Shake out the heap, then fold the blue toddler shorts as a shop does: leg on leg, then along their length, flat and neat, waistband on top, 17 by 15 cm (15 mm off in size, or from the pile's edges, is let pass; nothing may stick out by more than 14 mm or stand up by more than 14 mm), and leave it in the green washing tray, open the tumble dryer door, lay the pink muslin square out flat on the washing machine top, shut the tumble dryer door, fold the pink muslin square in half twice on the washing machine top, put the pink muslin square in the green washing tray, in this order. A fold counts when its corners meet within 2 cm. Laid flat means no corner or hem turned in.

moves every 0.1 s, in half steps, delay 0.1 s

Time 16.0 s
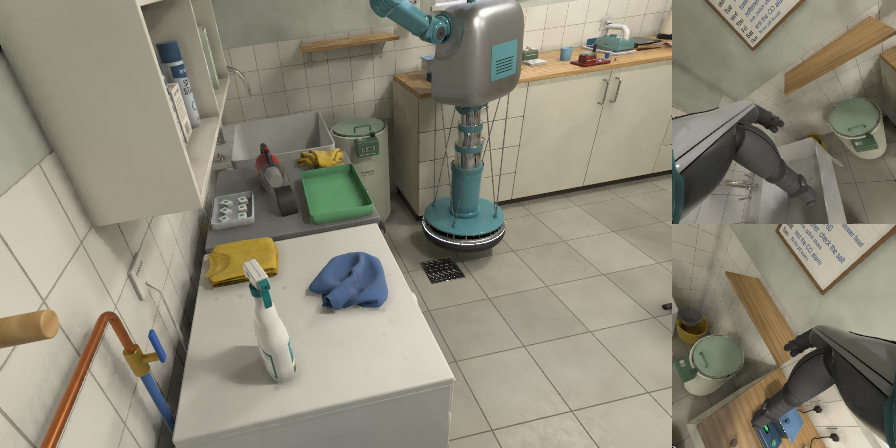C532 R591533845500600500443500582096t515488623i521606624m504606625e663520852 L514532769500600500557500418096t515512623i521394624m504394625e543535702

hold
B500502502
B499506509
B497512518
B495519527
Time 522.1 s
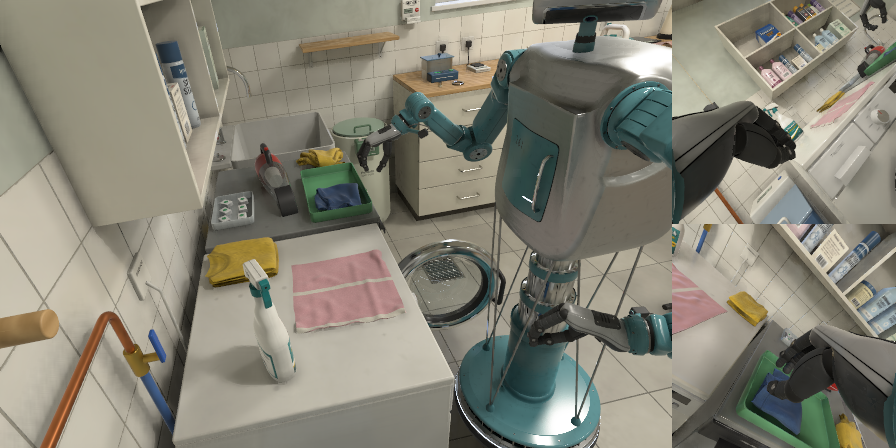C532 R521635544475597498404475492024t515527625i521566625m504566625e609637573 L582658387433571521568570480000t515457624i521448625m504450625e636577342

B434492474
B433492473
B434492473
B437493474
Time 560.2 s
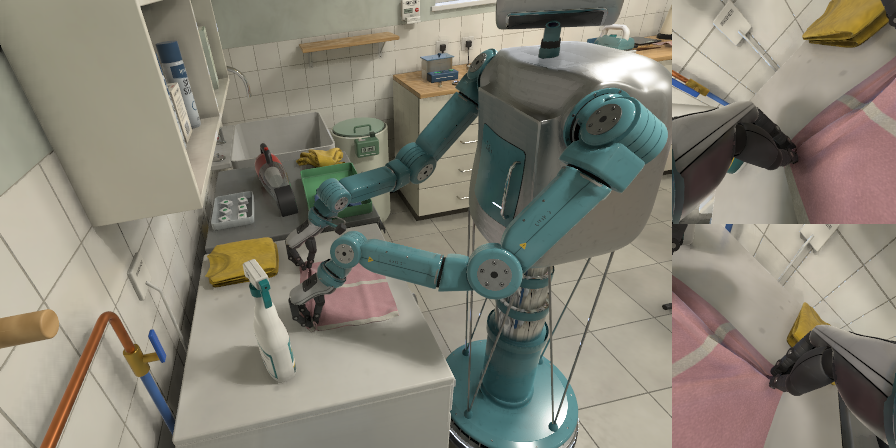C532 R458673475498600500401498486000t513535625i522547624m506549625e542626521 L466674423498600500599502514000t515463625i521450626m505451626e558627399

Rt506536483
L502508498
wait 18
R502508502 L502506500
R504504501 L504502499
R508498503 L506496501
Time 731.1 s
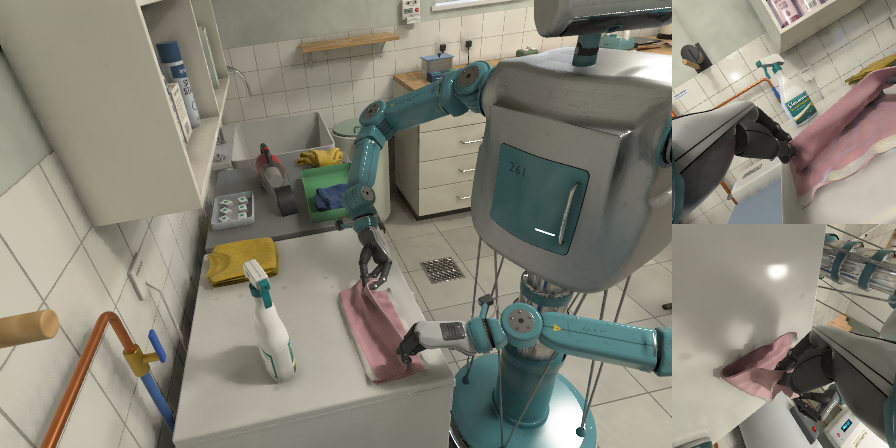C532 R500666440459541418581557488000t507545622i520541622m505553628e520600542 L516666387442579516581557514000t518454625i523446627m505460622e630632353

hold
hold
hold
R500502500 L502500500500500502500
R502502500500502502500 L506502501501500504500
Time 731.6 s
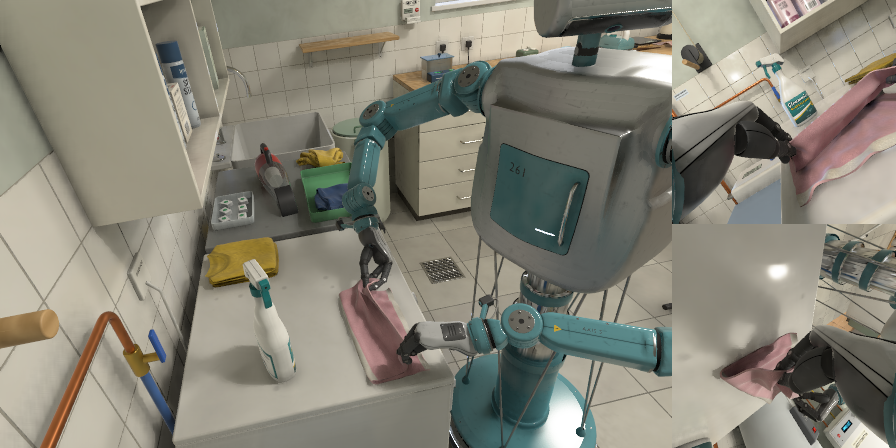C532 R500666440459541418581557488000t507545622i520541622m505553628e520600542 L516666387441579516581557514000t518454625i523446627m505460622e630633353

R504502501501502504500 L512504502499500508500
R504504501499500506500 L514506502499500510500
R506506503501500506500 L518508502497500510500
R508508503501502508500 L521512503497500510500
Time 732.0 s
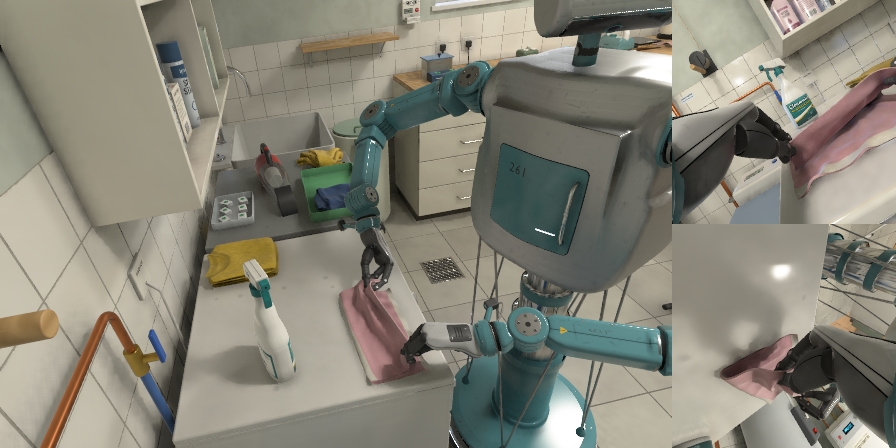C532 R501667441457539419579560487000t507545622i520541622m505553628e520600542 L519667387436576516577562514000t518454625i523446627m505460622e635636358

R508506503501502508500 L519512504497500510500
R508506503501502506500 L516514502499500508500
R506506501501502504500 L512512500
R504504501501502504500 L510510499501500504500
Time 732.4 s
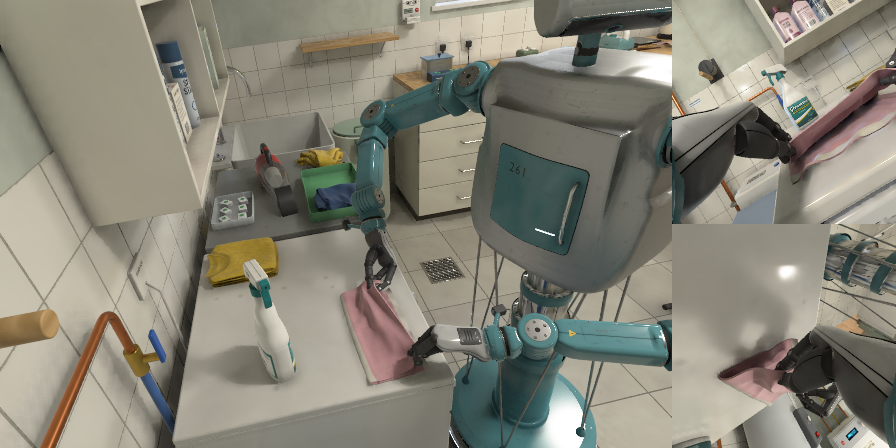C532 R502668441454538419576564486000t507545622i520541622m505553628e521600543 L522670388432572515574566513000t518454625i523446627m505460622e641640365

hold
hold
hold
hold
hold
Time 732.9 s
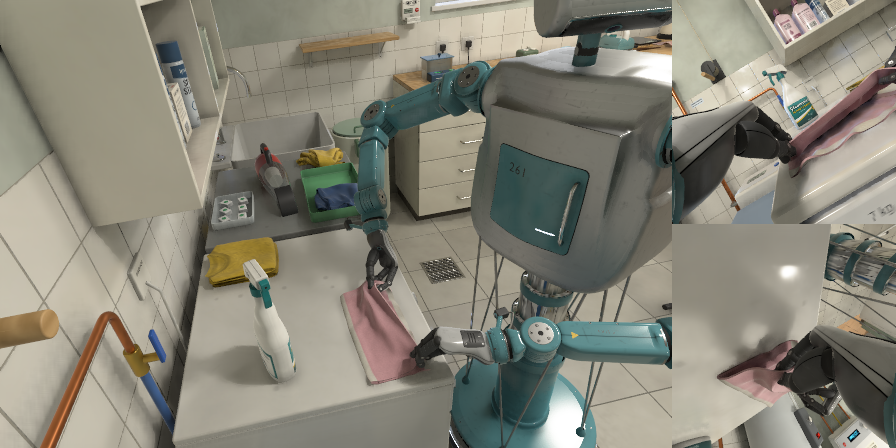C532 R503668441453537420575565486000t507545622i520541622m505553628e521600543 L523670388432571515573567513000t518454625i523446627m505460622e643641367

hold
Rt511527487i498486492m500484492
R500498500t510518492i499494496m500491494
R500496500t508499500i501514504m499503497
R502496502t506483502i501522503m498510497
R502496502t509480503i501522503m498515499
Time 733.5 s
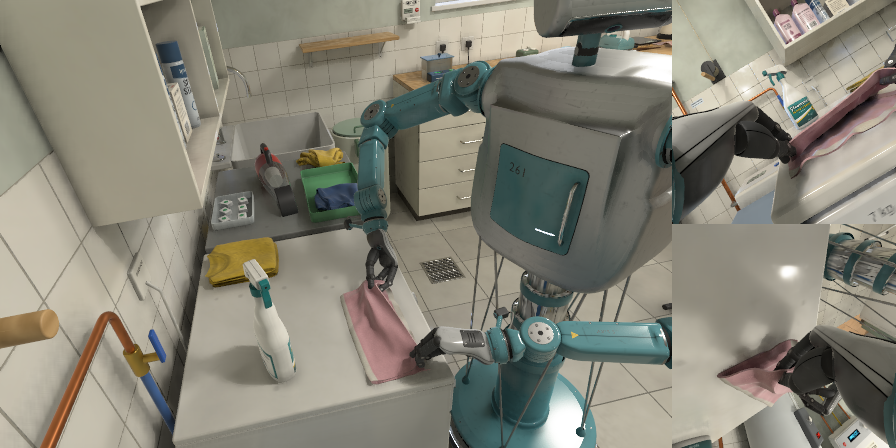C532 R503668441453537420575565486000t509543622i521550624m505558627e521600543 L523670388432571515573567513000t518454625i523446627m505460622e643641367

Rt509478503i500521501m499512498
Rt503491501i500510500m499506499
Rt500498500i500504500
Rt499502500m500499500
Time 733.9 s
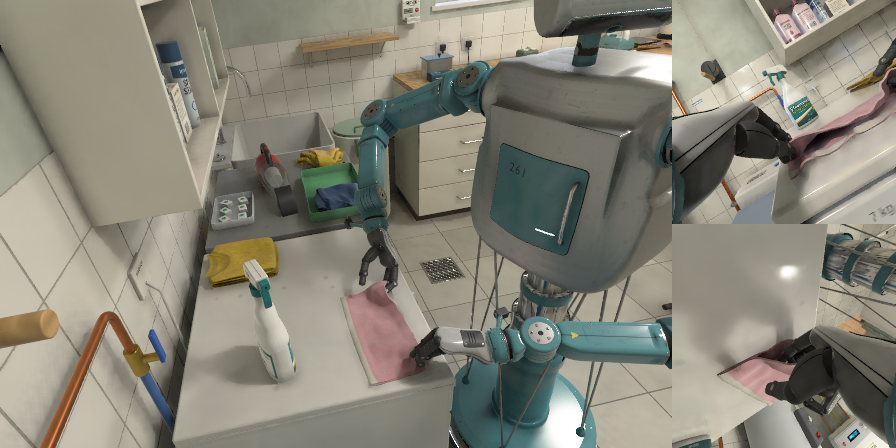C532 R503668441453537420575565486029t516524625i521569625m504568625e521600543 L523670388432571515573567513000t518454625i523446627m505460622e643641367

R502500500i500499500
hold
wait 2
R502500502
R507498505
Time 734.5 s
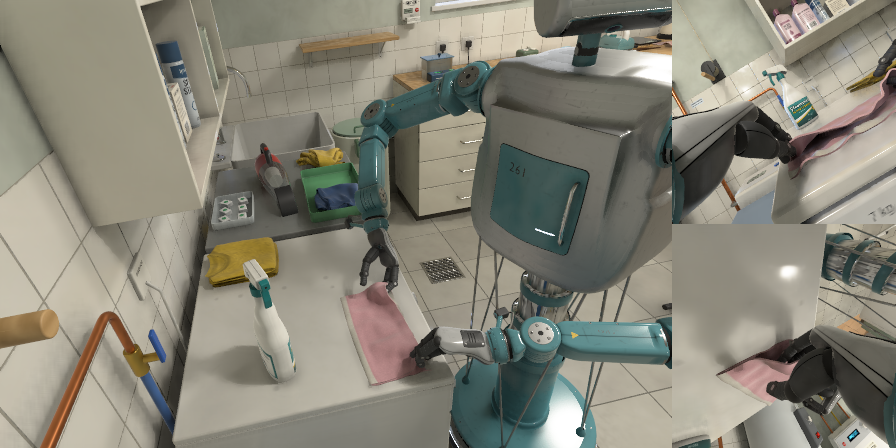C532 R503668441453537420575565486027t516526625i521568625m504568625e521600544 L523670388432571515573567513000t518454625i523446627m505460622e643641367

R512498511
R514498516
R515496520
R515494522
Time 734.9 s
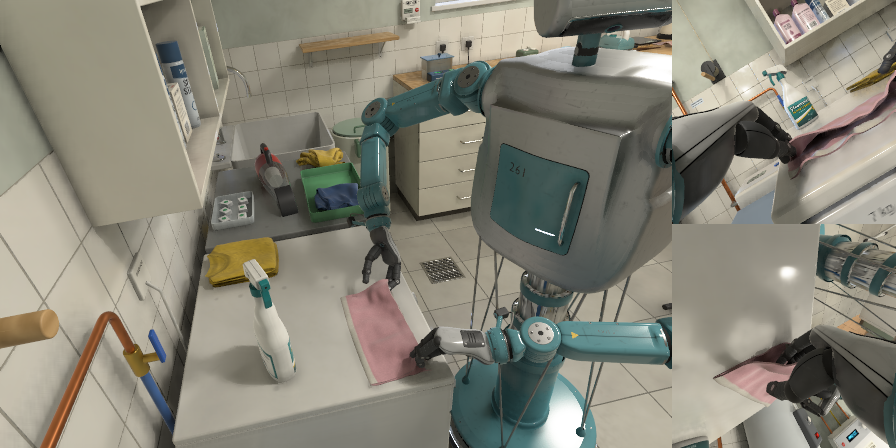C532 R505667444453537420575565486027t516526625i521568625m504568625e523598546 L523670388432571515573567513000t518454625i523446627m505460622e643641367

R517494522
R515494524
R516494526
R514494526
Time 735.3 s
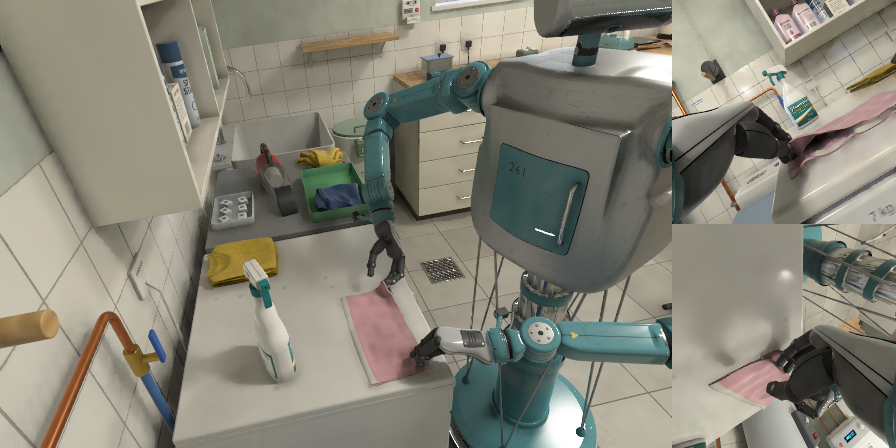C532 R509666449453537420575565486027t516526625i521568625m504568625e525595551 L523670388432571515573567513000t518454625i523446627m505460622e643641367

R513492524
R511492525
R512492527
R510492527
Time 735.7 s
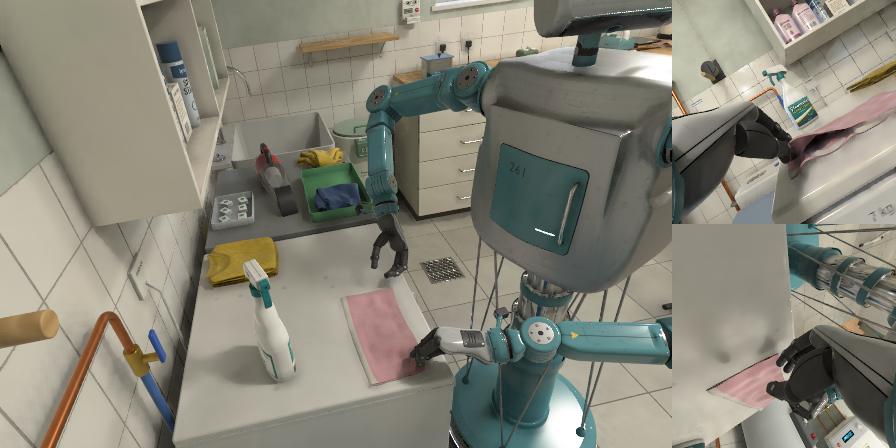C532 R511664454453537420575565486027t516526625i521568625m504568625e527591555 L523670388432571515573567513000t518454625i523446627m505460622e643641367

R509490525
R509490525
R509492523
R507494521
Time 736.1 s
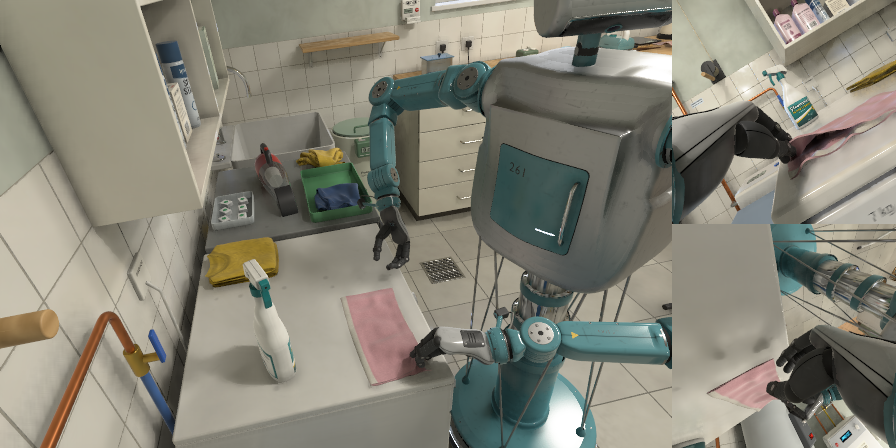C532 R513662460453537420575564486027t516526625i521568625m504568625e530586558 L523670388432571515573567513000t518454625i523446627m505460622e643641367

R504494516
R504496512
hold
hold
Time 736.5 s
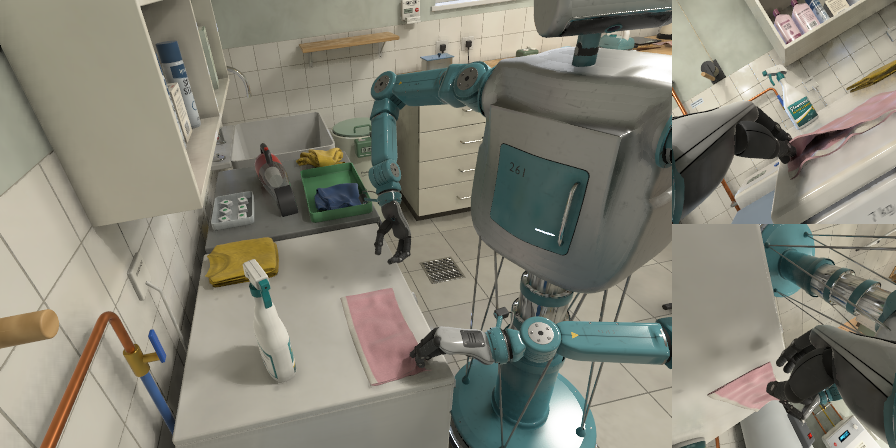C532 R514661463453537420575565486027t516526625i521568625m504568625e531584560 L523670388432571515573567513000t518454625i523446627m505460622e643641367

hold
L500498500t501471485i496524489m500501498
L502496500t499490495i498511495m500491502
L502496502t498511500i499495498m499482503
L502496502t498515500i500490499m499480504
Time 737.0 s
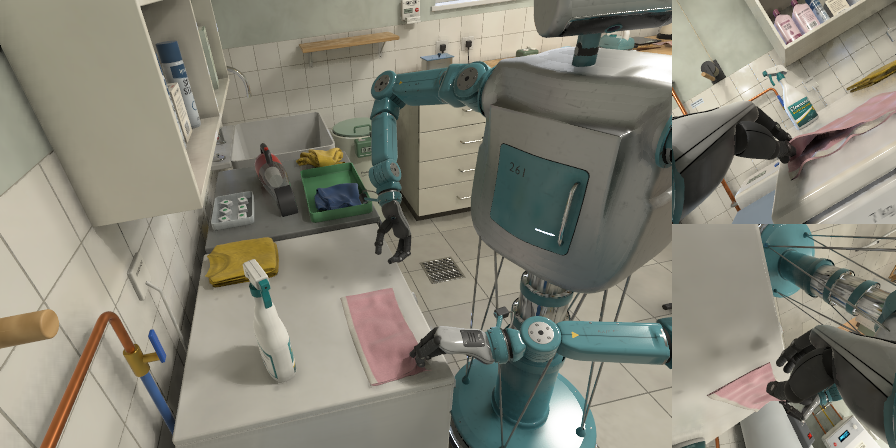C532 R514661463453537420575565486027t516526625i521568625m504568625e531584560 L523670388431571515573567513000t517454625i523445627m504457621e643641367

Lt498517499i498486499m500483502
L502498498t499514499i499491499m500487501
Lt500507500i499497500m501494501
Lt500502501i500502500m500497501
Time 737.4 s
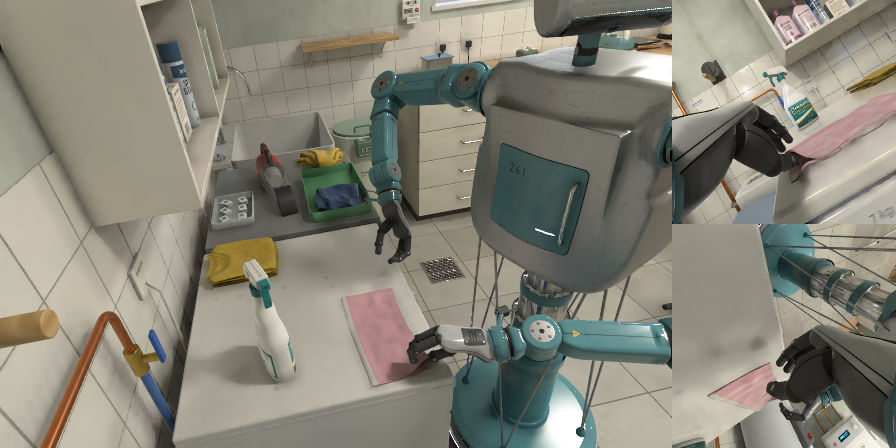C532 R514661463453537420575565486027t516526625i521568625m504568625e531584560 L523669388431571515573567513022t515471624i521433625m504436625e643640366

hold
Lt500499500
hold
hold
L502498502500500498500
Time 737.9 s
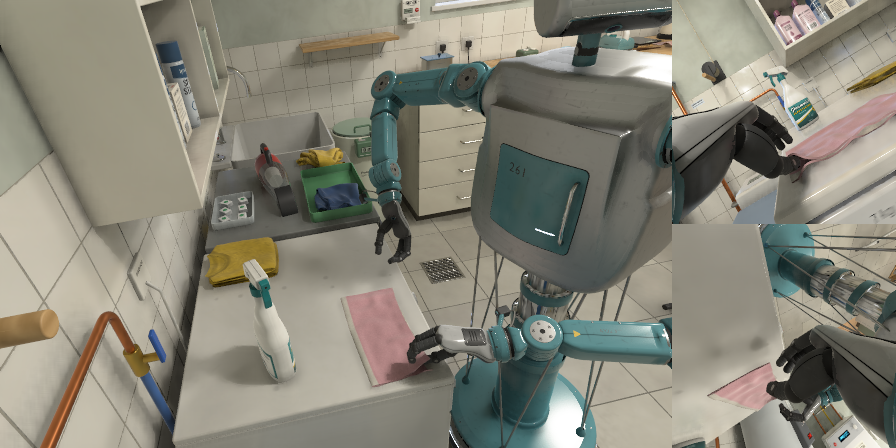C532 R514661463453537420575565486027t516526625i521568625m504568625e531584560 L523669388431571515573567513022t515472624i521435625m504434625e643640366

L506496503499500496500
L512494502499500494500
L516494502501500492500
L518492502501500492500
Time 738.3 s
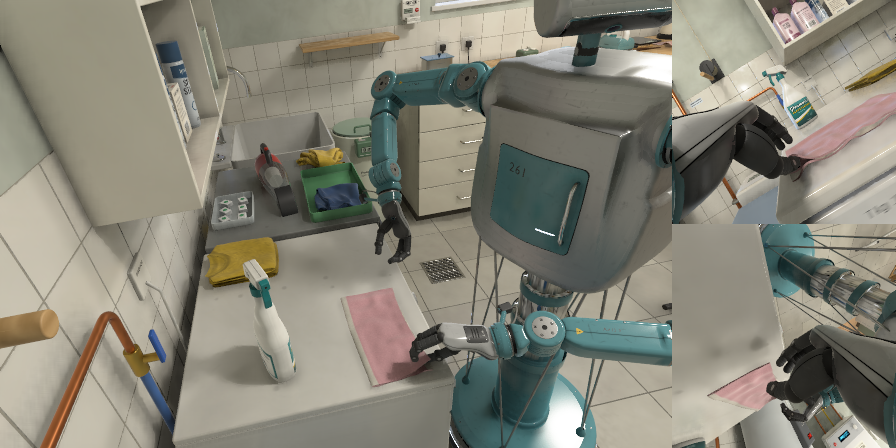C532 R514661463453537420575565486027t516526625i521568625m504568625e531584560 L526668388434574515575564513022t515472624i521435625m504434625e644638361

L520490501501500490500e500474458
L518490500501500490500
L516490500502500488500
R500500500 L516490500502500488500
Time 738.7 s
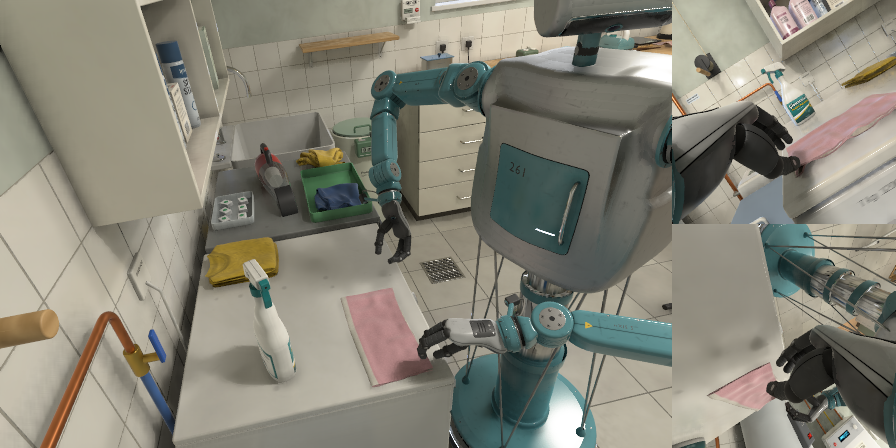C532 R514661463453537420575565486027t516526625i521568625m504568625e531584560 L530667388440579516580558514022t515472624i521435625m504434625e643633353

L514486500503500490500
L514488500503500490500
L512490500501502490500
L510492501501502492500
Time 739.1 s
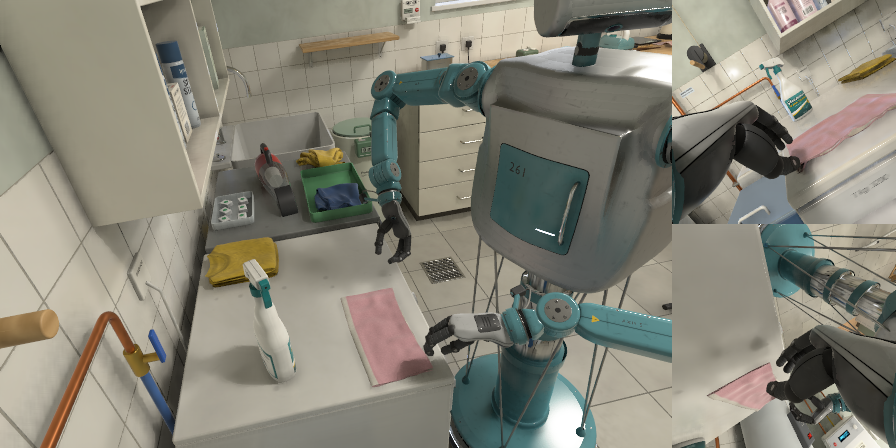C532 R514661463453537420575565486027t516526625i521568625m504568625e531584560 L533664388446583517584552514022t515472624i521435625m504434625e643629348

L508494501
L504496499500500498500
hold
hold
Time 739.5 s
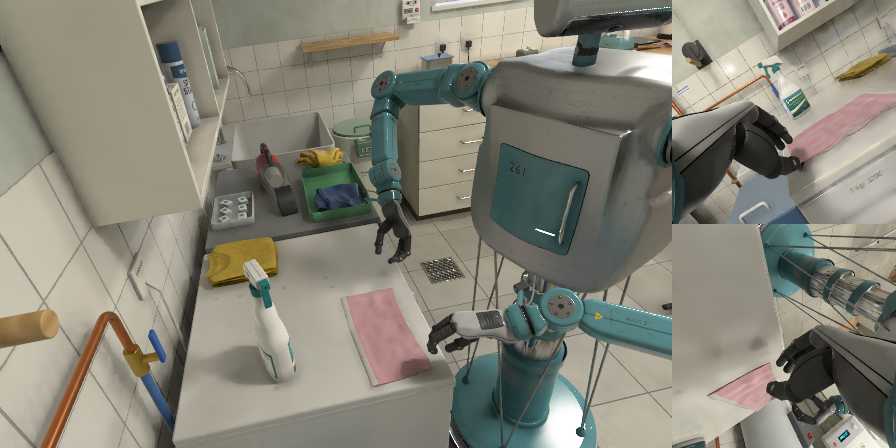C532 R514661463453537420575565486027t516526625i521568625m504568625e531584560 L534663388448584517586550514022t515472624i521435625m504434625e642627346

hold
R498496500502502498500t499495500i500505500m500505500 L498498500500498498500t500506500i500494500m500494500
R496494503503504494500t499489500i500511500m500511500 L496494503499498496500t500511500i500488500m500489500
R495490505506508487500t500484500i500516500m500516500 L492490503499498494500t500516500i500484500m500484500
R493486505509514481500 L490490503497498492500t500518500i500482500m500483500
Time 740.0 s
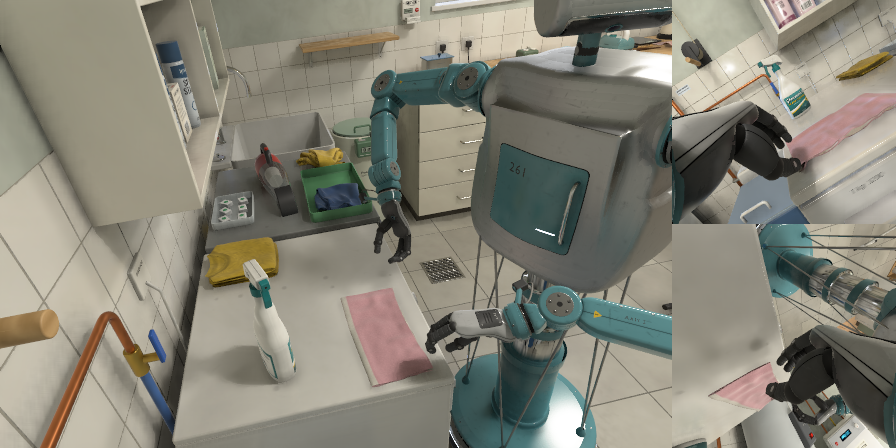C532 R514660463453540421577562486040t515520625i521575625m504575625e531583560 L534663389450585516586548515037t515479624i521427625m504427625e640627346

R491482505511516478500 L486488504497496490500t500516500i500485500m500485500
R489480506513518476500 L487488506496496488500t500510500
R489478506515518474500 L485488506498496488500
R491478505515518474500 L485490506496496488500
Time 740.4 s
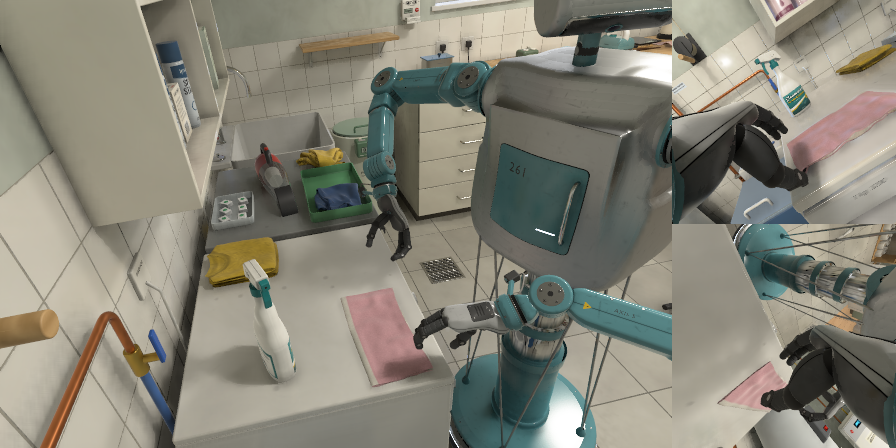C532 R512657465452554431584550481059t516510625i521584625m504584625e530581560 L531660389456589513589542516071t515496624i521410626m504410626e634626345

R491476505513518474500 L485492506496496488500
R490476503513518474500 L483492506496496486500e458494500
R491476505515518474500 L483494506496496486500e456494502
R488476504515518474500 L483494506496496488500e460496505
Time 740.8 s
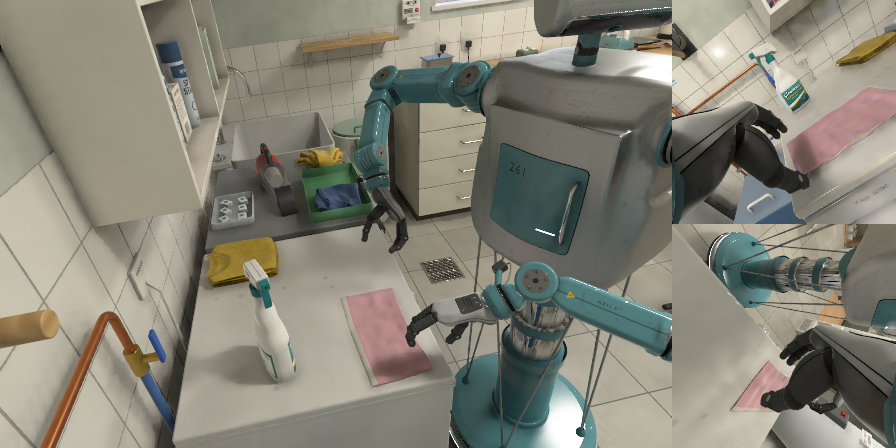C532 R510653467456570444590536474060t516510625i521584625m504584625e529581559 L528659391463593510592535518072t515497624i521410626m504410626e626625345

R489476506513520474500 L481496509496496488500
R491474505513520474500 L481498509496496488500
R491474505511522476500 L479500507496496488500
R492474503509526479500 L477502509498498488500
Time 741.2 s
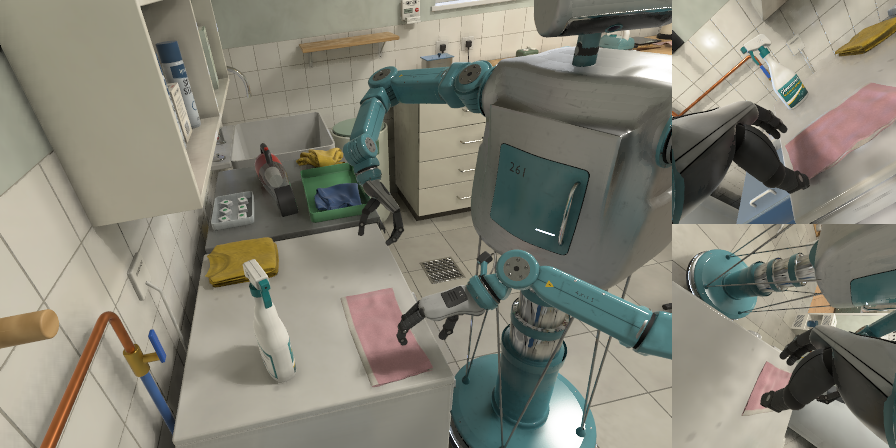C532 R508648468463582457591522464060t516510625i521584625m504584625e528580558 L525658392471596506594527520072t515497624i521410626m504410626e618625348

R492472503509528481500 L475504511498498486500
R493470505509528481500 L473506512496498488500
R491470505507526481500 L469508512496498488500
R493470505507526481500 L469508512496500488500
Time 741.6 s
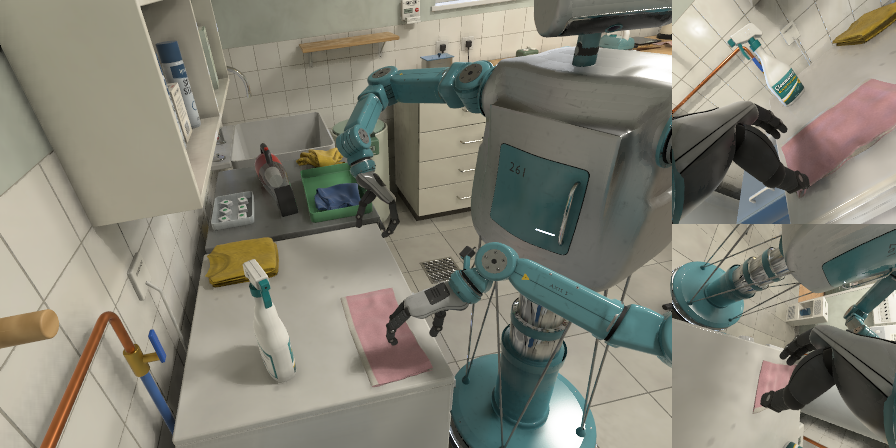C532 R507642470468590470584512447060t516510625i521584625m504584625e527579558 L519660394480598504596519521072t515497624i521410626m504409626e609625352

R490468503509528481500 L472510514496500488500
R492468503509528481500 L471512512496498488500
R494470503509526481500 L473512510498498488500
R495470505507526481500 L477510509498498488500
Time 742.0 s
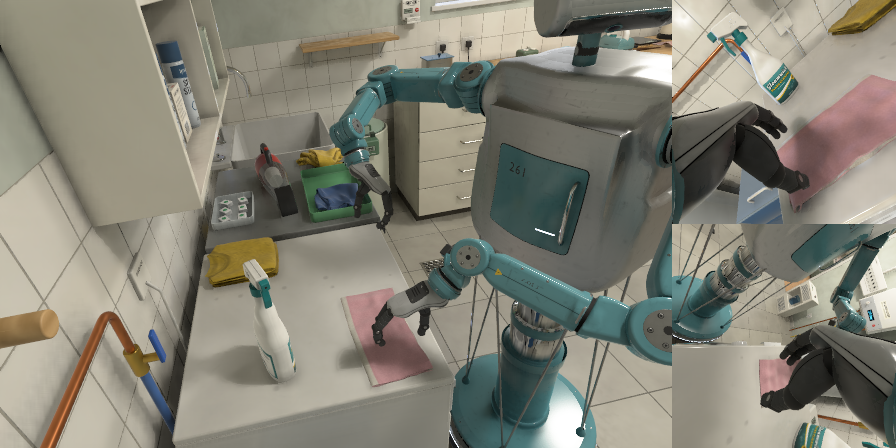C532 R506636471476595481573505432060t516510625i521584625m504584625e527578557 L514662397489599502597511521072t515497624i521410626m504409626e600624357

R495470505507528481500 L483512508496498488500
R495472505509528481500 L489512508496498488500
R496472503506530485500 L492510503
R496472503505532489500 L496510501499500496500
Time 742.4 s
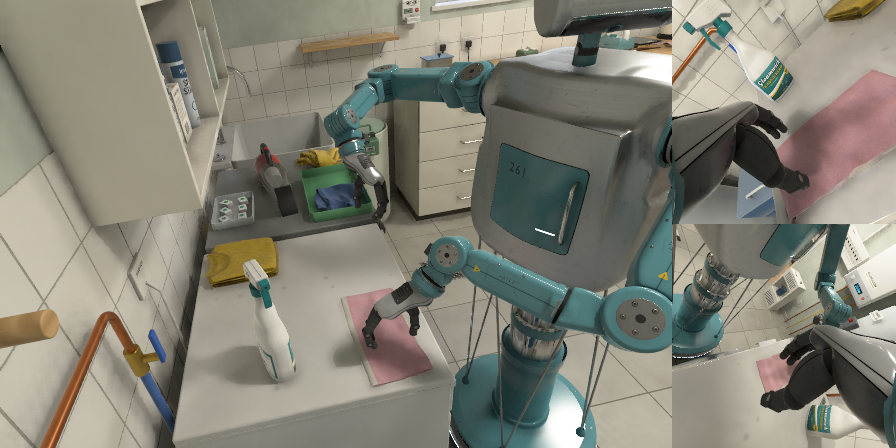C532 R505630472487599491558500419060t516510625i521584625m504584625e527577557 L511664398497600500597503522072t515497624i521410626m504409626e595622361

R499472504503532492500 L500510502
R499472506503532492500 L500510502
R497472506501534492500 L500512500
R499472504501534492500 L500512500e500498498
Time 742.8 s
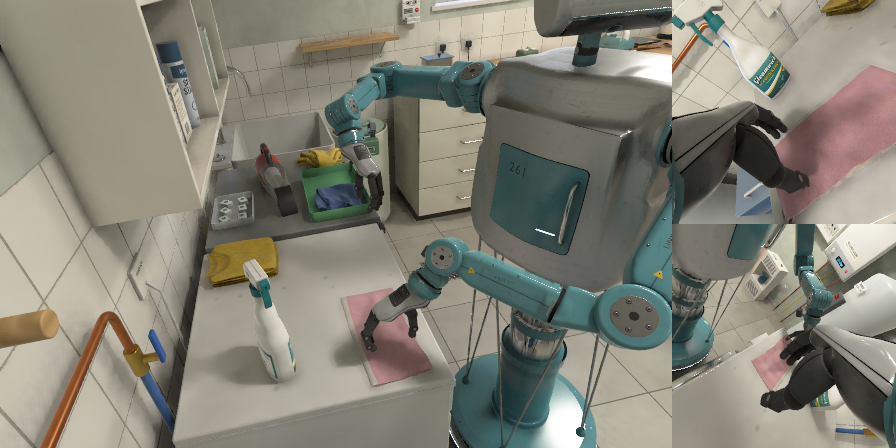C532 R505624473492600496537499407060t516510625i521584625m504584625e530574560 L510667398498600500598502522072t515497624i521410626m504409626e595623361

R499474504503534494500 L500512500
R498476502503534494500 L500510500
R498478502501530494500 L500510500
R498480502501526494500 L500508500
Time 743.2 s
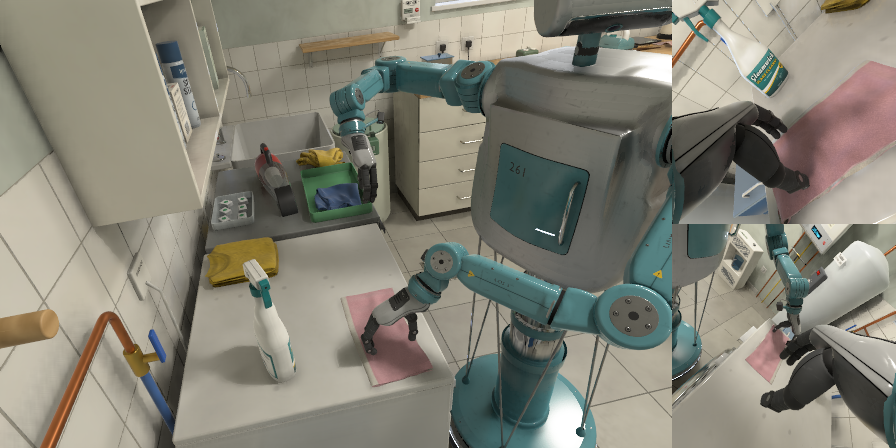C532 R504618474496600499513499401060t516510625i521584625m504584625e532571562 L510669398498600500597502522072t515497624i521410626m504409626e595623361

R498486502501520496500 L500506500
R500492500501514496500 L500504500
R500496500
R500498500500502500500
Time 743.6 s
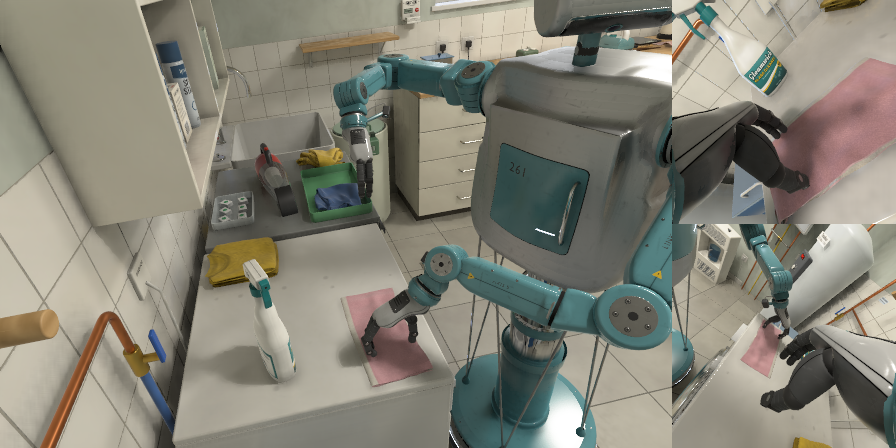C532 R504616475500600500500500400060t516510625i521584625m504584625e533571563 L510670398498600500597502522072t515497624i521410626m504409626e595623361

hold
hold
hold
L500502500
L500504500
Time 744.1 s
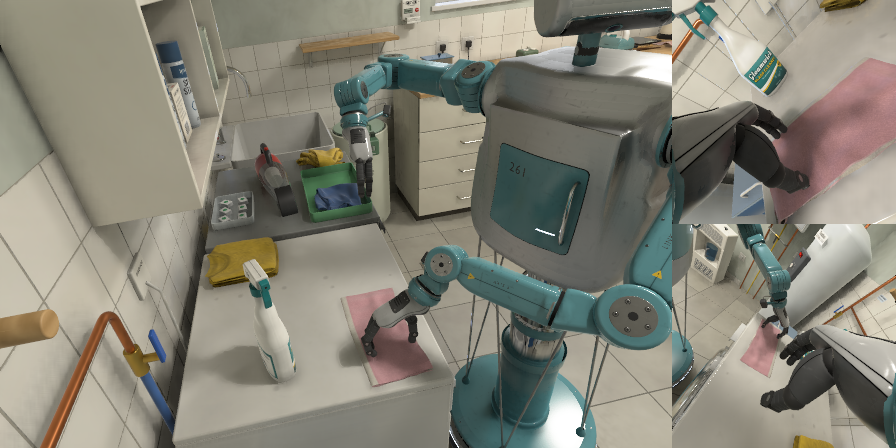C532 R504616475499600500500500400060t516510625i521584625m504584625e533571563 L510670398498600500598502522072t515497624i521410626m504409626e596623361

hold
L500502500
L500502500
hold
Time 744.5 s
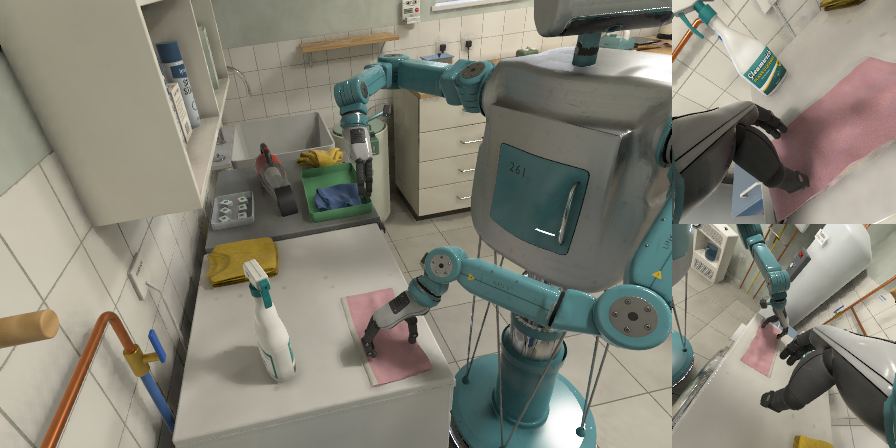C532 R504616475499600500500500400060t516510625i521584625m504584625e533571563 L510671398498600500597502522072t515497624i521410626m504409626e596623362

L500502500
L500504500
L500504500
L500504500
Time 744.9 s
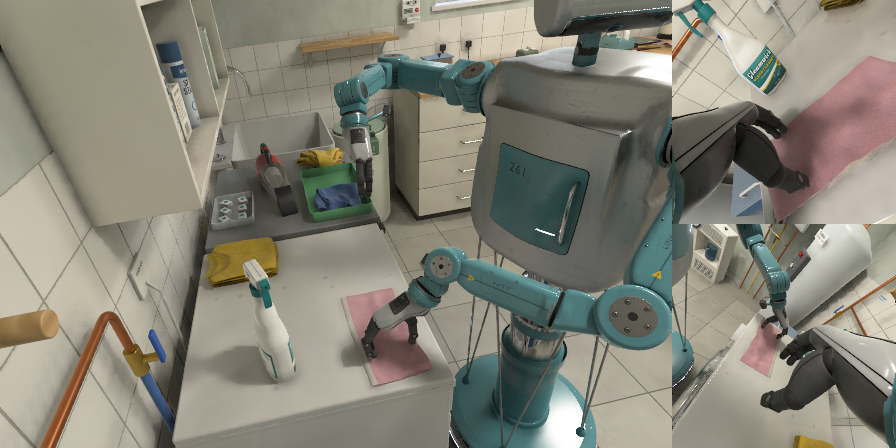C532 R504616475499600500500500400060t516510625i521584625m504584625e533571563 L510671398498600500598502522072t515497624i521410626m504409626e596624362

L500504500
L500504500
hold
hold
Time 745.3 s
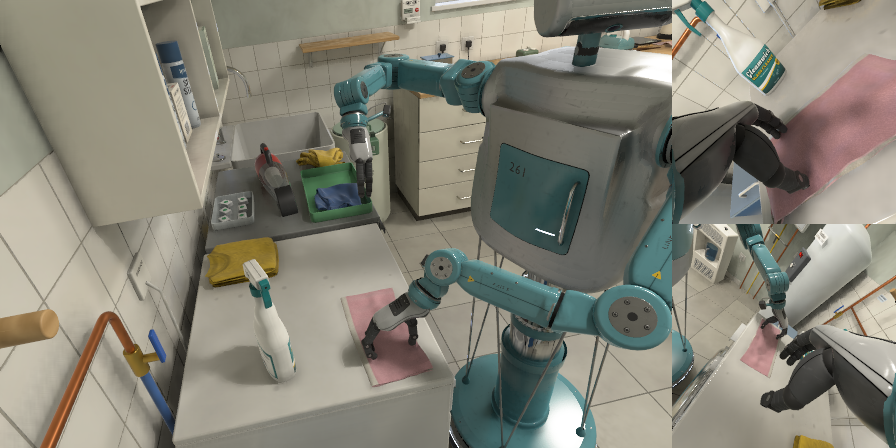C532 R504616475499600500500500400060t516510625i521584625m504584625e533571563 L510672398498600500597502522072t515497624i521410626m504409626e596624362

hold
L500502498
L501502496
L501502492
L503502490
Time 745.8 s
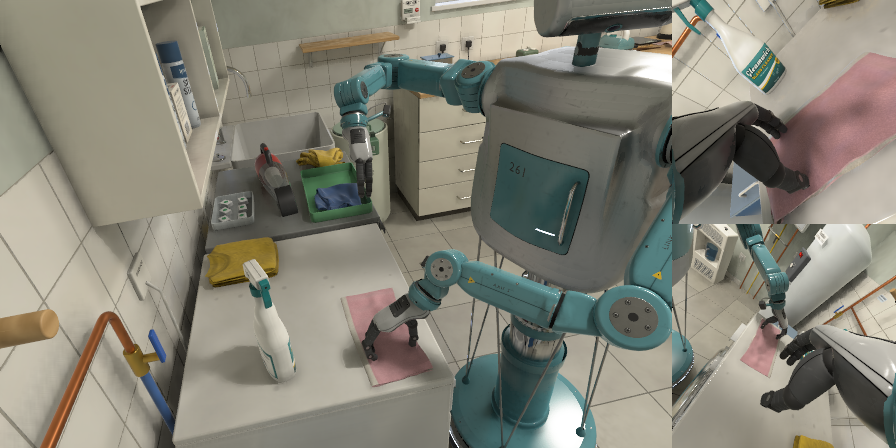C532 R504616475499600500500500400060t516510625i521584625m504584625e533571563 L511673398498600500598502522072t515497624i521410626m504409626e596624361

L502502486
L504502481
L503504477
L505504477
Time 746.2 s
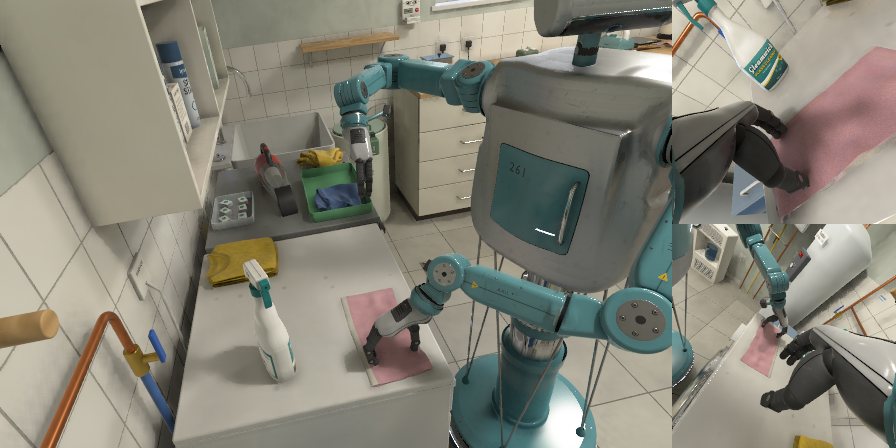C532 R504616475499600500500500400060t516510625i521584625m504584625e533571563 L511673394498600500597502522072t515497624i521410626m504409626e598624359

L505502477
L503502477
L503502477
L505504475
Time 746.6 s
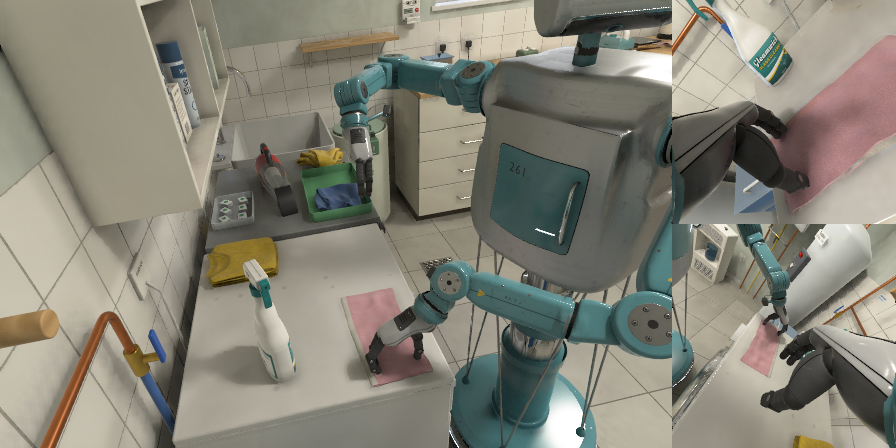C532 R504616475499600500500500400060t516510625i521584625m504584625e533571563 L512674389498600500598502522072t515497624i521410626m504409626e600623357

L505502475
L503502477
L503504479
L504504481
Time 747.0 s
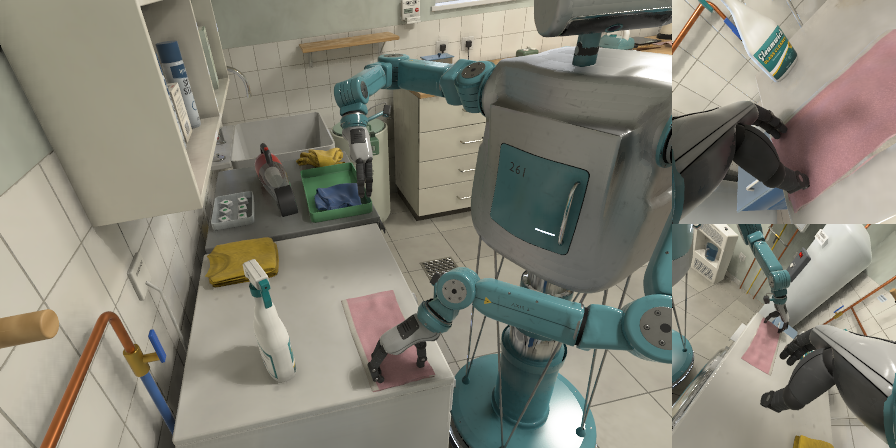C532 R504616475499600500500500400060t516510625i521584625m504584625e533571563 L513674384498600500597502522072t515497624i521410626m504409626e602623354

L504504485
L502504488
L501504490
L501504492
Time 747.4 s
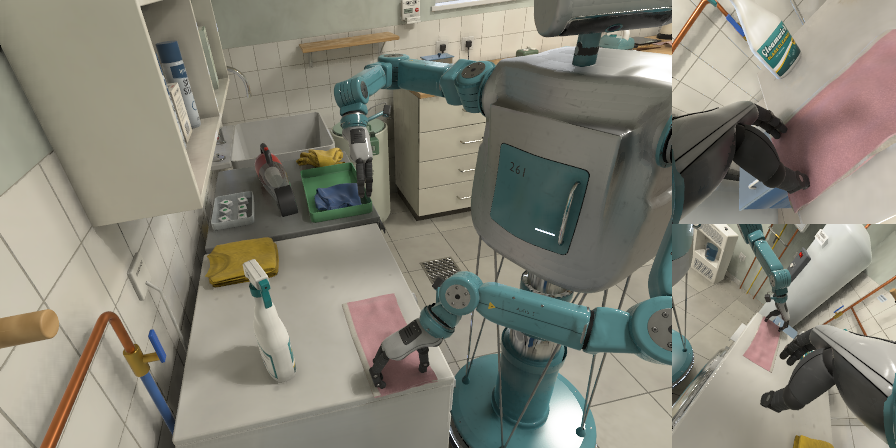C532 R504616475499600500500500400060t516510625i521584625m504584625e533571563 L513674382498600500598502522072t515497624i521410626m504409625e603622353

hold
hold
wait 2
L500498500m501501499
L502496500
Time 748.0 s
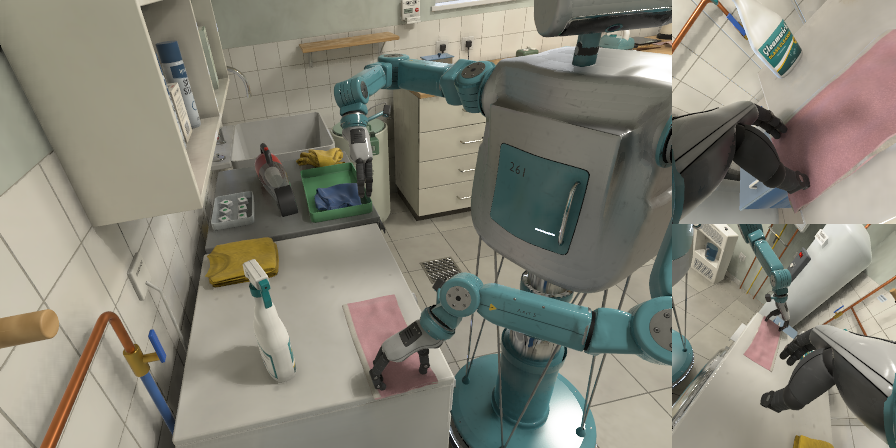C532 R504616475499600500500500400060t516510625i521584625m504584625e533571563 L513674381498600500597502522072t515497624i521410626m504410625e603622353

L500490502
L501486506m500499501
L498484514m499499501
L497488521
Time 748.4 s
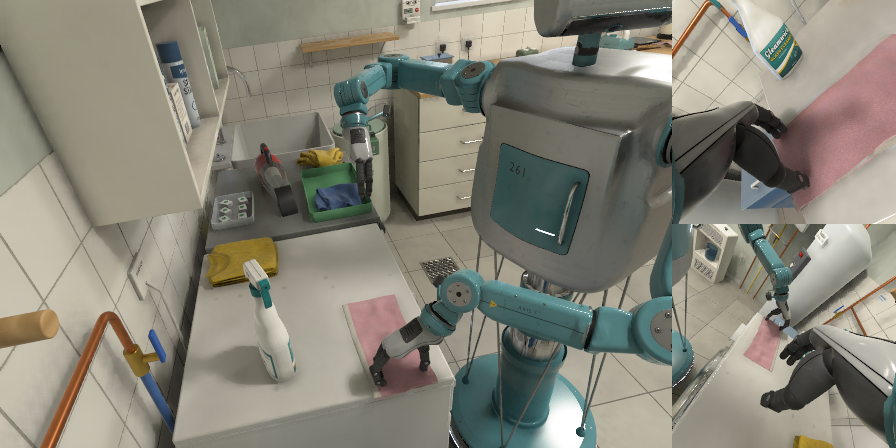C532 R504616475499600500500500400060t516510625i521584625m504584625e533571563 L513671383498600500597502522072t515497624i521410626m505409625e603622353

L495494525
L496498527
L496502527
L495506525
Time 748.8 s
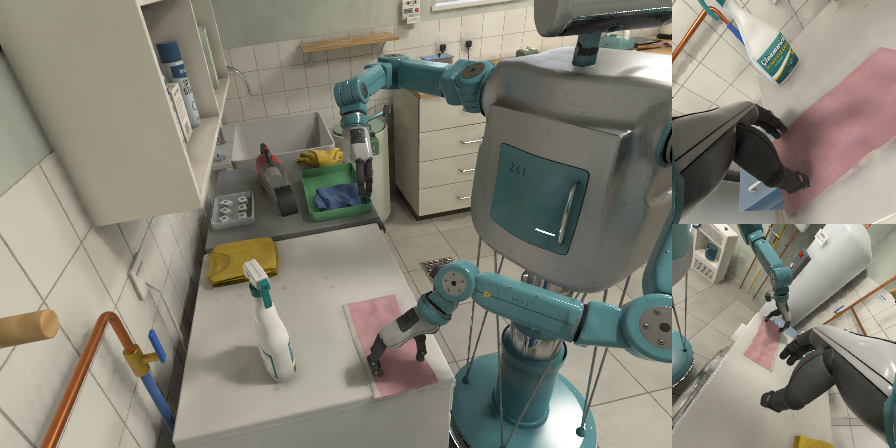C532 R504616475499600500500500400060t516510625i521584625m504584625e533571563 L512671388498600500597502522072t515497624i521410626m504409626e600623356

L497512521
L498516514
L499514506
L500510502
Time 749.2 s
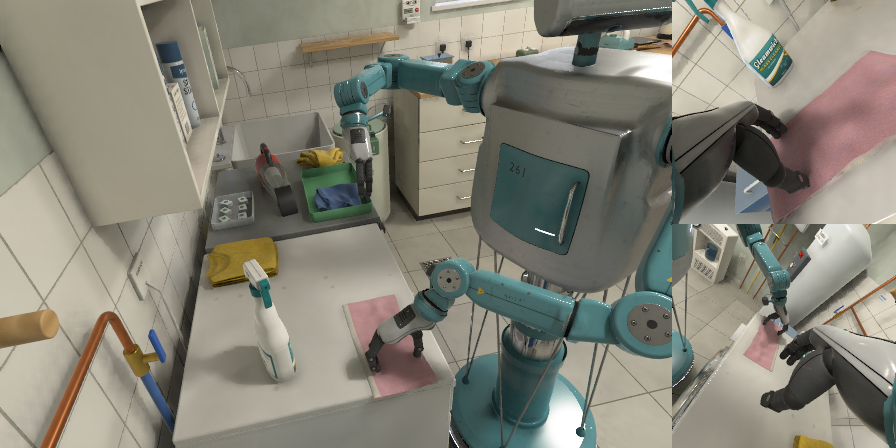C532 R504616475499600500500500400060t516510625i521584625m504584625e533571563 L512673391498600500597502522072t515497624i521410626m504409626e599624358

L500506500
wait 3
L500502500
hold
L500504500
hold
Lt501500500
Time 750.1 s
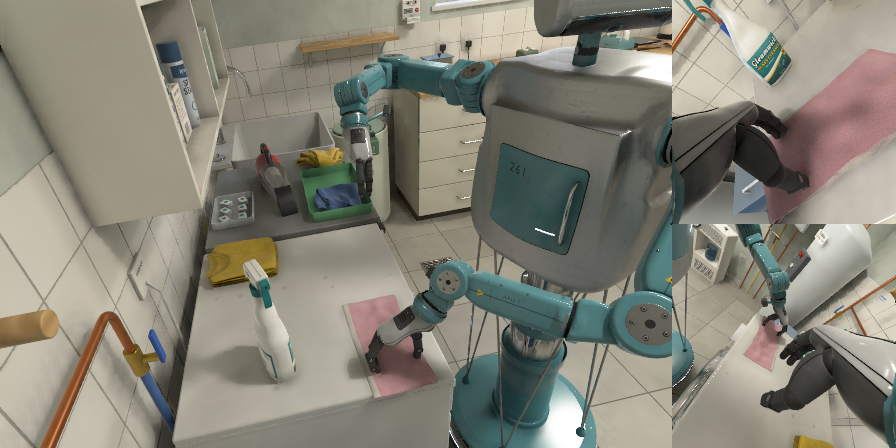C532 R504616475499600500500500400060t516510625i521584625m504584625e533571563 L512674391498600500598501522073t515497624i521410626m504409626e599624359

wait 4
L502504498
L501504496t501499500
L503504492
L502504488
L502504484
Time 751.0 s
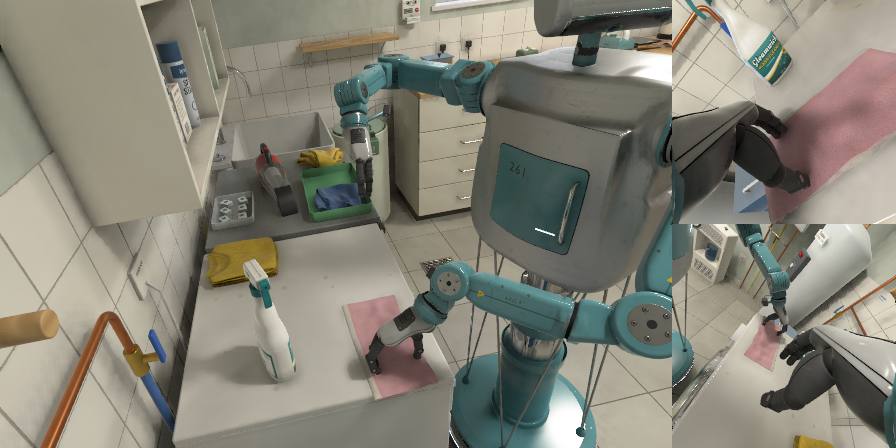C532 R504616475499600500500500400060t516510625i521584625m504584625e533571563 L512674390499600500597501522072t516497624i521410626m504409626e600624358

L504504481
L503504479
L505504479
L503504479t499499501
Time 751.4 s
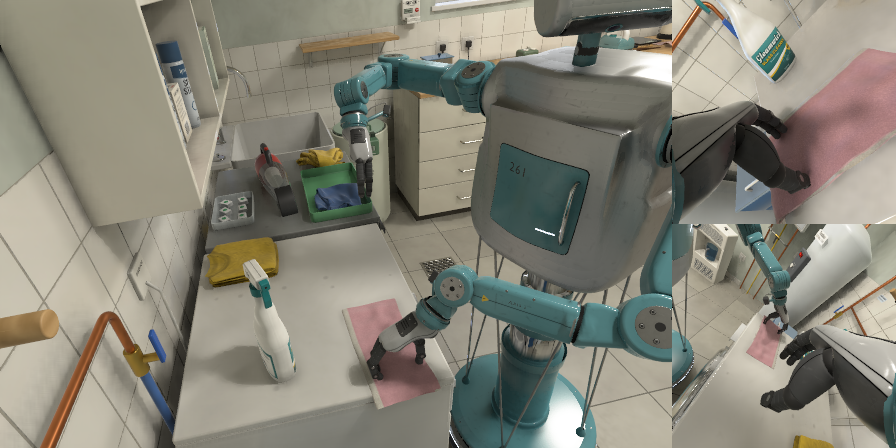C532 R504616475499600500500500400060t516510625i521584625m504584625e533571563 L512674386499600500597501522072t516497624i521410626m504409626e601623356

L503504479
L503504479t498499500
L504504483t498499500
L502504486t499495500i500503500m500502500
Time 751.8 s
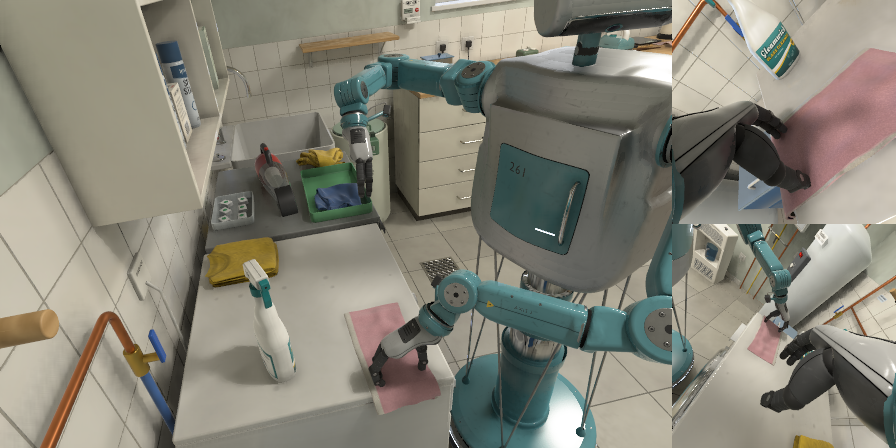C532 R504616475499600500500500400060t516510625i521584625m504584625e533571563 L513674383499600500597501522072t516497625i521410626m504409626e603623354

L503504490t500491500i500506500m500503499
L503504492
Lm500503500
Li500502500m500503500
